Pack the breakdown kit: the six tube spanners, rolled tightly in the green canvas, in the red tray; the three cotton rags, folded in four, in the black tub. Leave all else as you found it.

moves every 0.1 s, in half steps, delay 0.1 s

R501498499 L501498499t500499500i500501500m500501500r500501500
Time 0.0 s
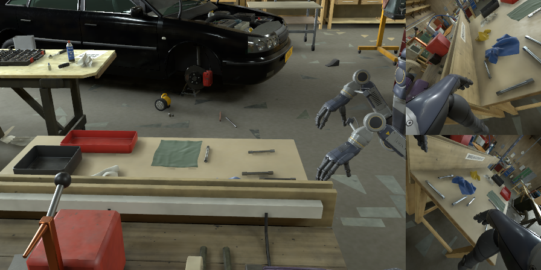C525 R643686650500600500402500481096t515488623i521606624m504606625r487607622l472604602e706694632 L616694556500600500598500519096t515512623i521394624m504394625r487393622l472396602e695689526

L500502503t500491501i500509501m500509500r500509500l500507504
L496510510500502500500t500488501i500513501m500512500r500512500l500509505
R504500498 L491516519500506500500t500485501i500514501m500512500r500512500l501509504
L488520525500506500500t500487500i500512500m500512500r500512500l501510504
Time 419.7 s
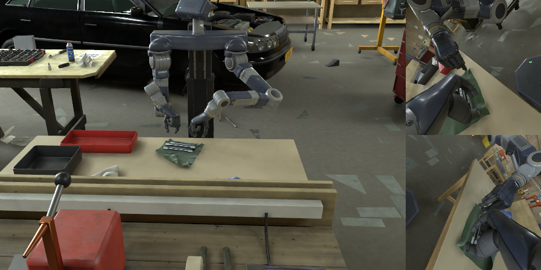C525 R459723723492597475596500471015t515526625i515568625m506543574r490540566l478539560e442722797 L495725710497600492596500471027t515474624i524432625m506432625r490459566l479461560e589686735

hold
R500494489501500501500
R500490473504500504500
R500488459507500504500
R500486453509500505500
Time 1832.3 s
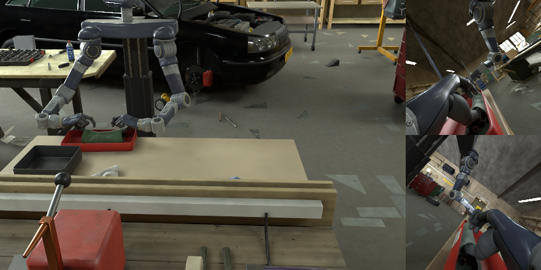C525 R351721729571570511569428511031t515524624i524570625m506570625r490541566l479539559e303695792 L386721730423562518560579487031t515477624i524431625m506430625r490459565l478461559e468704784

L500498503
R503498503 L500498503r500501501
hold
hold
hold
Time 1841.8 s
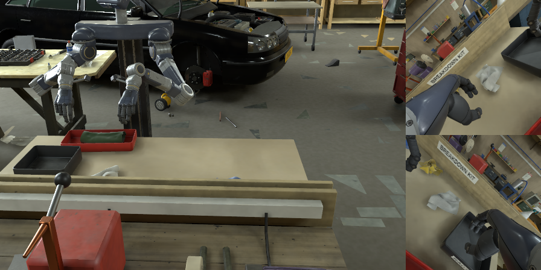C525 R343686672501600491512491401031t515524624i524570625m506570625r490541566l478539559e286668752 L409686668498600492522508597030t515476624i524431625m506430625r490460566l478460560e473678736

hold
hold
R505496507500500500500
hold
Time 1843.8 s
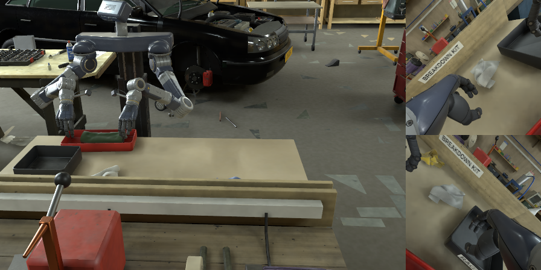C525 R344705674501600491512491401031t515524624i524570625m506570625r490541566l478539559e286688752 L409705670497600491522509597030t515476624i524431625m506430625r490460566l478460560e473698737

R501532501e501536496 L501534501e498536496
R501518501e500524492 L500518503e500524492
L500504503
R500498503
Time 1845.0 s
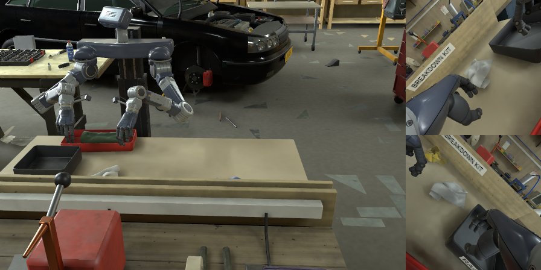C525 R345708671501600493515493401032t515523624i524570625m506571625r490541566l478539559e287691749 L407712666498600492539508592032t515477624i524430625m506430625r490460566l478460560e473702734

R502488480501494501500 L482508475500532497500
R501490482503494500500 L483510477500532497500
R501490482503494500500 L482510478500532497500
R501488482501494501500 L481510477500532497500
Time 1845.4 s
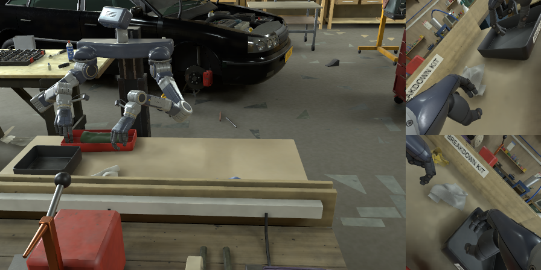C525 R345706666501600495519495402033t515523624i524570625m506571625r490541566l478539559e288688745 L403714660499600493561506579032t515477624i524430625m506430625r490460566l478460560e471699731

R502488480501494501500 L482510475499532499500
R502488480503494500500 L483508477499532499500
R501490482503494500500 L483510477500532497500e485474478
R501490482501494501500 L482510478498532496500
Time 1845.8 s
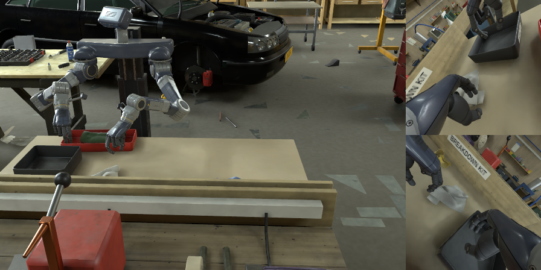C525 R345704661500600497524497403033t515523624i524570625m506571625r490541566l478539559e290685742 L398716655500600494578504562032t515477624i524430625m506430625r490460566l478460560e468694727

R502488480500494500500 L482510478498532496500
R502488480501494499500 L482510478500532497500
R501490482503494500500 L483510477500532497500
R501490482501494501500 L484508479500530497500
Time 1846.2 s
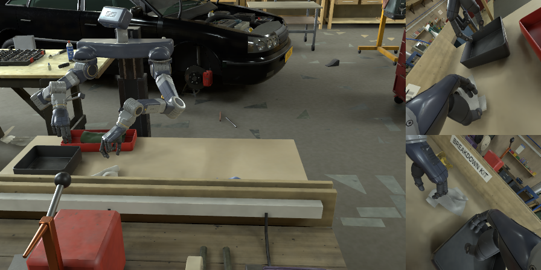C525 R345702657501600499529499404033t515523624i524570625m506571625r490541566l478539559e292682739 L395719649501600494591502541032t515477624i524430625m506430625r490460566l478460560e461689722

R501492484501494501500e508480486 L485506481500526497500
R501494490 L488506486500520497500
R500494494500498500500 L493504493499514499500
R501496499
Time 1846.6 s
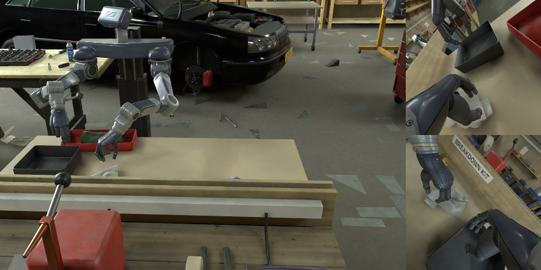C525 R345701654500600500532500405033t515523624i524570625m506571625r490541566l478539559e293679737 L392721646502600493597500526032t515477624i524430625m506430625r490460566l478460560e454684718

hold
R503498503500500500500 L501498501500500500500
hold
L500498503
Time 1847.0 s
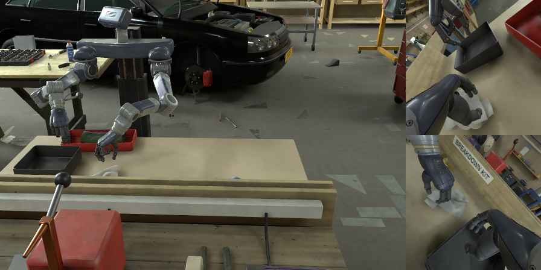C525 R345701654500600500532500405033t515523624i524570625m506571625r490541566l478539559e293679737 L392721645502600493597500525032t515477624i524430625m506430625r490460566l478460560e454684718

hold
hold
L500506503t500504500i500496500m500496500
L499514504
L499520504500500503500
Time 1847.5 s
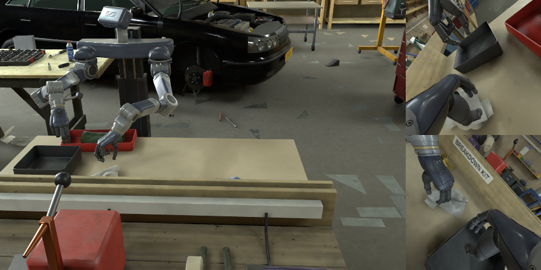C525 R345701654500600500532500405033t515523624i524570625m506571625r490541566l478539559e293679737 L391723646502600493597500525039t515480624i524426625m506426625r490460566l478460560e454685718

L499522504
L497522503500500503500
L496522504502500504500
L497524506
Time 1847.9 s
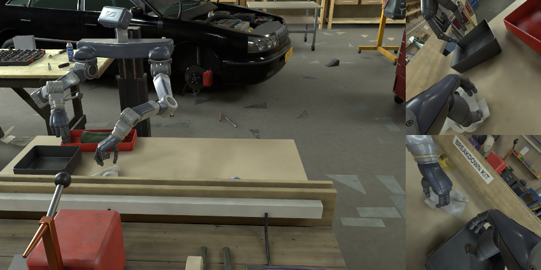C525 R345701654500600500532500405033t515523624i524570625m506571625r490541566l478539559e293679737 L391727646499600494597502525040t515481624i524426625m506426625r490460566l478460560e453688720

L499524504500500503500
L500522503
L500520503
L500514503
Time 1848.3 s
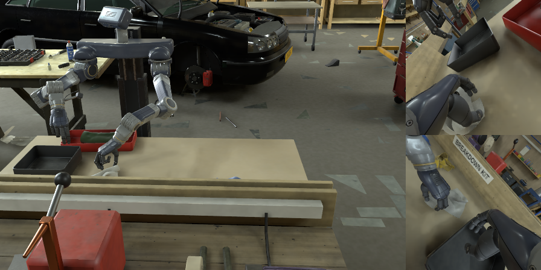C525 R345701654500600500532500405033t515523624i524570625m506571625r490541566l478539559e293679737 L390733646498600494597503525040t515481624i524426625m506426625r490460566l478460560e452690721

L501508501
L501504501
hold
hold
hold
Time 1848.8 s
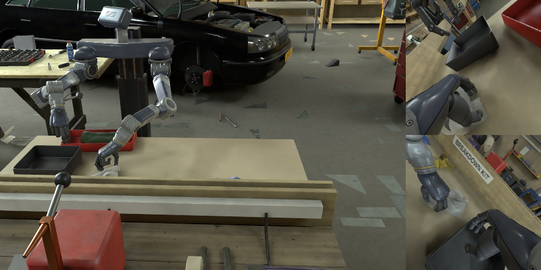C525 R345701654500600500532500405033t515523624i524570625m506571625r490541566l478539559e293679737 L390734646498600494597503525040t515481624i524426625m506426625r490460566l478460560e452691721

hold
hold
hold
hold
L500502503
hold
Lt501500500
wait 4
Lt500495500i500504500m500505500
hold
Li500504500m500505500
Lt500496500i500504500m500505500
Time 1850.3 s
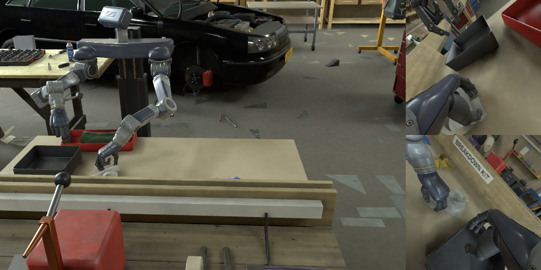C525 R345701654500600500532500405033t515523624i524570625m506571625r490541566l478539559e293679737 L390734646498600494597503525032t514477624i524430625m506431625r490460566l478460560e452691721

Li500504500m500505500
Lt501496500i500504500m500505500
Lt501496500i500504500m500505500
Lt501496500i500504500m500505500
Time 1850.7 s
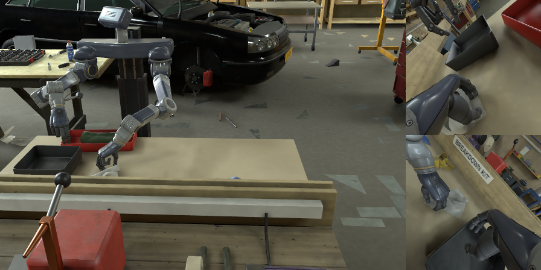C525 R345701654500600500532500405033t515523624i524570625m506571625r490541566l478539559e293679737 L390734646498600494597503525023t515474624i524435625m506437625r490460566l478460560e452691721

Lt500496500i500504500m500505500
L502504504t500496500i500504500m500505500
Lt500496500i500504500m500505500
L501502501t501495500i500505500m500505500
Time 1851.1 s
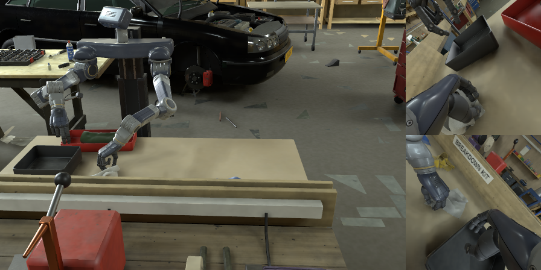C525 R345701654500600500532500405033t515523624i524570625m506571625r490541566l478539559e293679737 L390734646498600494597503525013t514470624i524440625m506443625r490460566l478460560e452691721

Lt501495500i500505500m500505500
Lt501495500i500505500m500505500
Lt501495500i500505500m500506500
Lt500495500i500506500m500506500
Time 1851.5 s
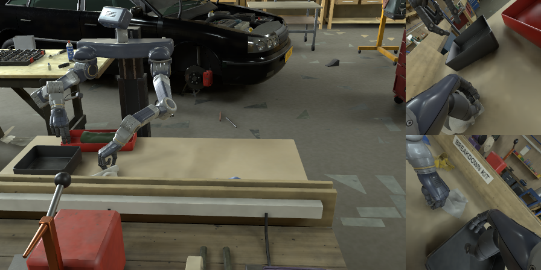C525 R345701654500600500532500405033t515523624i524570625m506571625r490541566l478539559e293679737 L390734646498600494597503525004t515466625i524445626m506449626r490460566l478460560e452691721

Lt500494500i500506500
Lt500498500i499507499m500504499
Lt501491497m499506497
L502502504t502479493i497511496m498511494r500500498l501500498
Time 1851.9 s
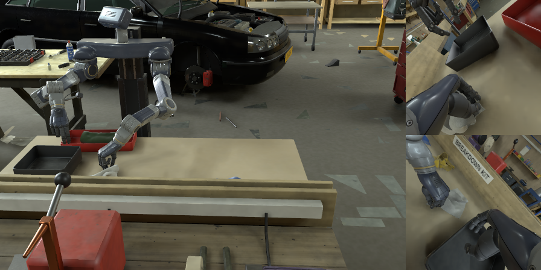C525 R345701654500600500532500405033t515523624i524570625m506571625r490541566l478539559e293679737 L390734646498600494597503525000t515465625i525449626m507451627r490460566l478460560e452691721

Lt503469487i495514494m498514491r500500497
Lt504468486i495515493m499515491l501500497
Lt504468486r500500497
L500504503i499516493r500500497l500500498
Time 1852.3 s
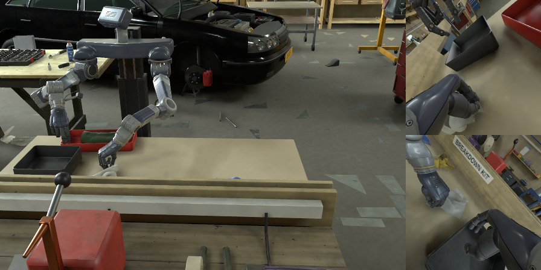C525 R345701654500600500532500405033t515523624i524570625m506571625r490541566l478539559e293679737 L390734646498600494597503525000t514463625i517451625m506452626r491460563l479460557e452691721

Lr500500497l500500498
Lr500500497l500500498
Lr500500497l500499498
Ll500499498
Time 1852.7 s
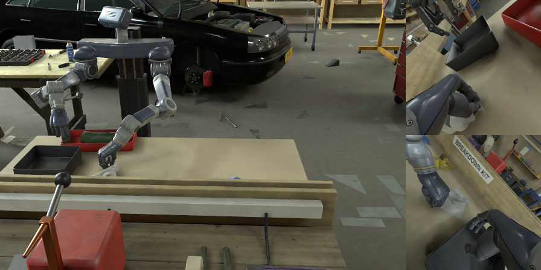C525 R345701654500600500532500405033t515523624i524570625m506571625r490541566l478539559e293679737 L390734646498600494597503525000t517463625i522450625m506452626r491460559l479460554e452691721

Lr499499498l500499498
L502502504l500499498
hold
Lr500499499
Lt502470486
L500504503r500498499
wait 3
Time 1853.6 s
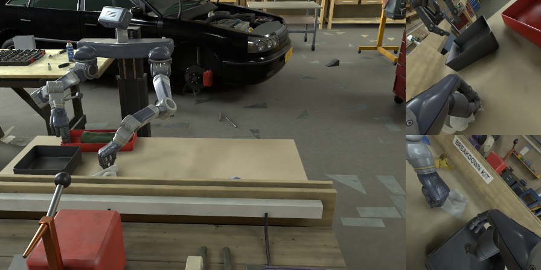C525 R345701654500600500532500405033t515523624i524570625m506571625r490541566l478539559e293679737 L390734646498600494597503525000t517462625i523450626m506452626r490458556l478459551e452691721

hold
L502502504
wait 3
L503496511
L506486520
L512478525
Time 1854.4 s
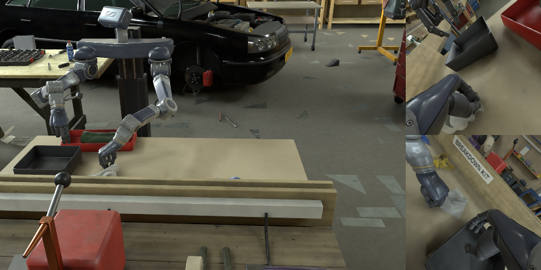C525 R345701654500600500532500405033t515523624i524570625m506571625r490541566l478539559e293679737 L391733648498600494597503525000t517462625i523450626m506453626r490458556l478459551e454692722

L515470528
L521468527501496499500
L525470526504494498500
L526470522506494500500
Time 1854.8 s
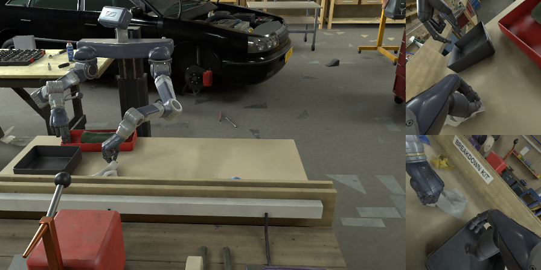C525 R345701654500600500532500405033t515523624i524570625m506571625r490541566l478539559e293679737 L395727653499600495596503528000t517462625i523450626m506453626r490458556l478459551e460694724

L528470520507494498500
L530470517506494497500
L533472514504494498500
L536474508503494500500
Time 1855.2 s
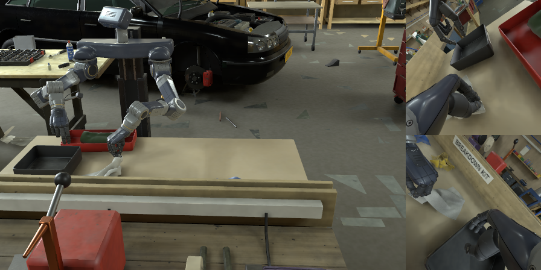C525 R345701654500600500532500405033t515523624i524570625m506571625r490541566l478539559e293679737 L401720657500600499595500532000t517462625i523450626m506453626r490458556l478459551e465693725

L538476503503492500500
L538478500500492500500
L539480496500492500500e521488503
L539480496500492500500
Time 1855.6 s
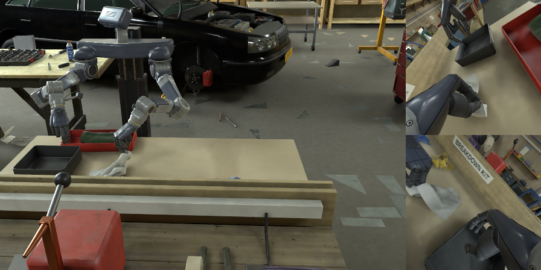C525 R345701654500600500532500405033t515523624i524570625m506571625r490541566l478539559e293679737 L410716656500600500593500538000t517462625i523450626m506453626r490458556l478459551e470692727

L539480496500492500500
L537480496500492500500
L532484494501492499500
L525488496
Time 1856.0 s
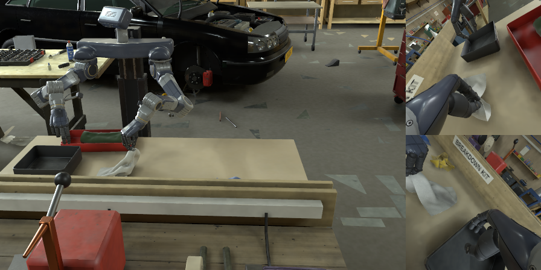C525 R345701654500600500532500405033t515523624i524570625m506571625r490541566l478539559e293679737 L418712655500600500590500543000t517462625i523450626m506453626r490458556l478459551e473690727

L517490499500496500500
L507494501
hold
hold
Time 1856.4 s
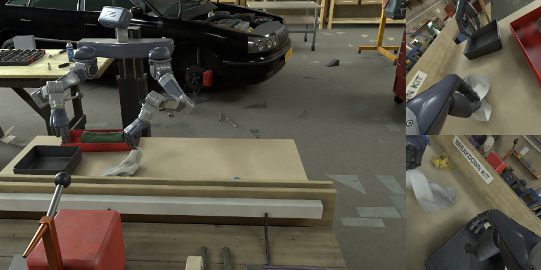C525 R345701654500600500532500405033t515523624i524570625m506571625r490541566l478539559e293679737 L420711654500600500589500545000t517462625i523450626m506453626r490458556l478459551e474690728

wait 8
R513502504t500494500i500506500m500506500 L499498501
R528504505500498500500
R544508505
R550510505500498500500
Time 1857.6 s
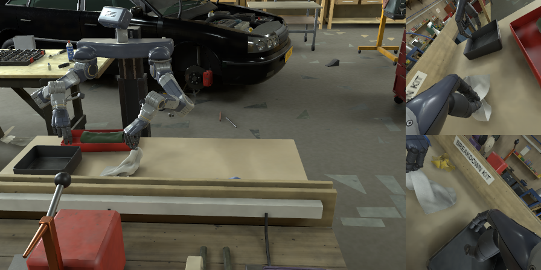C525 R349701654500600500533500405043t515518624i524576625m506576625r490541566l478539559e296679735 L420711654500600500589500545000t517462625i523450626m506453626r490458556l478459551e474690727

R554510506500498500500
R554510506500498500500
R554512506 L500498503
R553516505500498500500e525498485
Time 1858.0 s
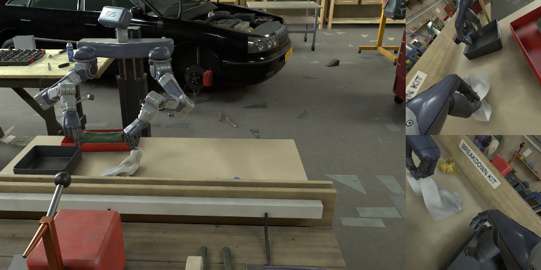C525 R361704655500600500534500406044t515517624i524576625m506576625r490541566l478539559e301680732 L420711654500600500589500545000t517462625i523450626m506453626r490458556l478459551e474690727

R550522502
R545526501500498500500
R543532501
R541536500
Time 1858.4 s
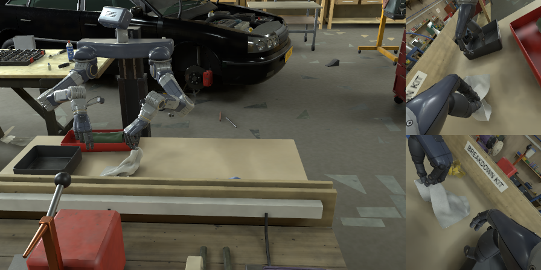C525 R372709655500600501535501406044t515517624i524576625m506577625r490541566l478539559e307682729 L420711654500600500589500545000t517462625i523450626m506453626r490458556l478459551e474690727

R540538498499498499500
R537538499
R538538500
R538538500
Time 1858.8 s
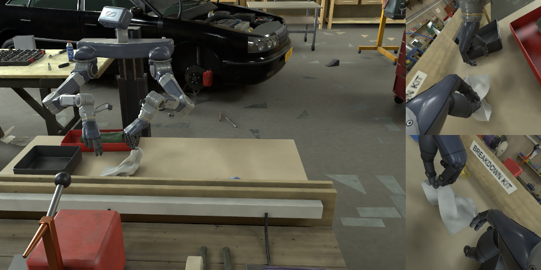C525 R380718654500600500536500407044t515517624i524576625m506577625r490541566l478539559e313685728 L420711654500600500589500545000t517462625i523450626m506453626r490458556l478459551e474690727

R537538499
R534542499500498500500e527508495
R525542499
R514540499
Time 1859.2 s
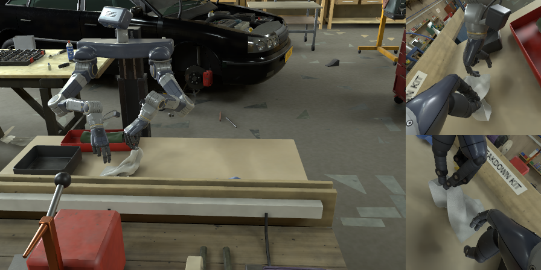C525 R388727653500600501537501407044t515517624i524576625m506577625r490541566l478539559e318688727 L420711654500600500589500545000t517462625i523450626m506453626r490458556l478459551e474690727

R504532501
R501522501
hold
R500502503
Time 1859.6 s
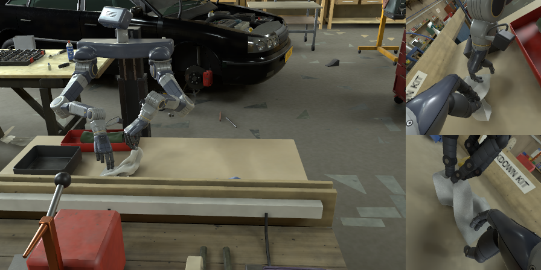C525 R390734653500600501537500407044t515517624i524576625m506577625r490541566l478539559e320690728 L420711654500600500589500545000t517462625i523450626m506453626r490458556l478459551e474690727

hold
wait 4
R497496500
hold
hold
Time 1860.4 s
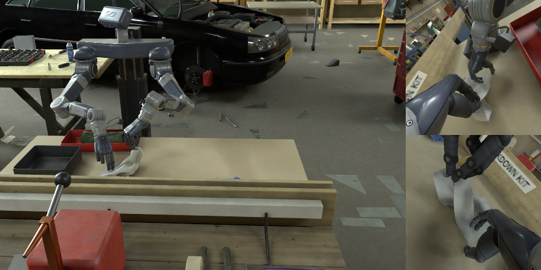C525 R390734653500600500537500407044t515517624i524576625m506577625r490541566l478539559e320690728 L420711654500600500589500545000t517462625i523450626m506453626r490458556l478459551e474690727

hold
R500500503
R500502503
R500504503
R499504501
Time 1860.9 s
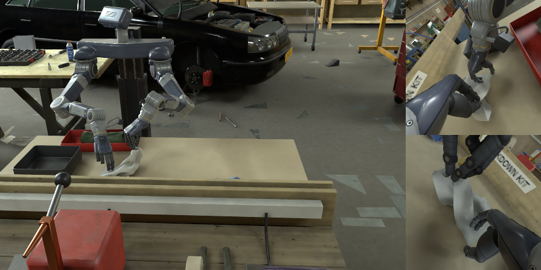C525 R390734653500600500537500407044t515517624i524576625m506577625r490541566l478539559e320690728 L420711654500600500589500545000t517462625i523450626m506453626r490458556l478459551e474690727

hold
R497504503
Rm501500500
R497506503
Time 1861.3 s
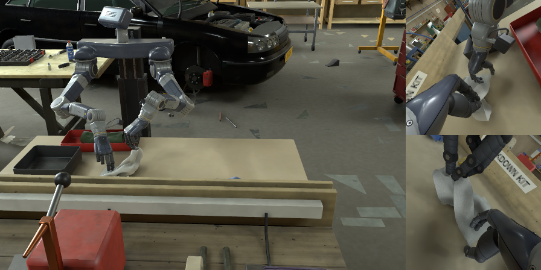C525 R390735653500600500537500407044t515517624i524576625m506576625r490541566l478539559e320691728 L420711654500600500589500545000t517462625i523450626m506453626r490458556l478459551e474690727

hold
Rm500500501
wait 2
R499504504t500505500i500495500m500496500
hold
R497502503t500505500i500495500m500496500
Rt500504500i500495500m500496500
